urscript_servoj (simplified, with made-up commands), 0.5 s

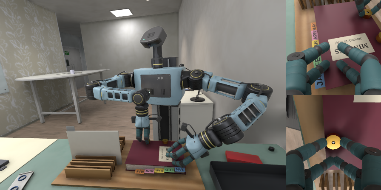R joints 86 15 -93 107 -95 88 -106, 364 23 59, 0 0 -100, 95 30 0, 18, tips 18 -17 130, 19 17 131, -19 5 126, -19 -4 126. L joints 52 73 -65 105 -54 58 -164, 445 187 71, 5 -78 -62, -100 -7 0, 12, tips 18 14 131, 19 -14 131, -19 -14 131, -19 14 131. Torso joints 626. Base. Camera 896 298 438, -87 -43 -24, -43 90 -6
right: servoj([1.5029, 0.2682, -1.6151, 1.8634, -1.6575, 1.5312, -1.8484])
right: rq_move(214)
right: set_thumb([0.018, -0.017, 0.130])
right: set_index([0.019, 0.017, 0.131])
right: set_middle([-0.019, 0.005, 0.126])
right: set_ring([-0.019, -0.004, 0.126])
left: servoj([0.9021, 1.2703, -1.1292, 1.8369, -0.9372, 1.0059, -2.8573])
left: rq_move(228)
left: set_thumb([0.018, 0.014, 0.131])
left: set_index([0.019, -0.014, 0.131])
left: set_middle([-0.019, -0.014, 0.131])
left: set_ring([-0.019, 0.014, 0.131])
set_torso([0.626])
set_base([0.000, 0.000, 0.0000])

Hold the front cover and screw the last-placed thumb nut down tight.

right: servoj([1.4606, 0.2358, -1.5812, 1.9009, -1.6868, 1.5737, -0.3766])
right: rq_move(248)
right: set_thumb([0.019, 0.012, 0.113])
right: set_index([0.019, -0.025, 0.100])
right: set_middle([-0.019, -0.023, 0.103])
right: set_ring([-0.019, 0.023, 0.103])
left: servoj([0.8987, 1.2656, -1.1321, 1.8326, -0.9389, 1.0029, -2.8606])
left: set_thumb([0.018, 0.015, 0.131])
left: set_middle([-0.019, -0.020, 0.133])
left: set_ring([-0.019, 0.018, 0.132])
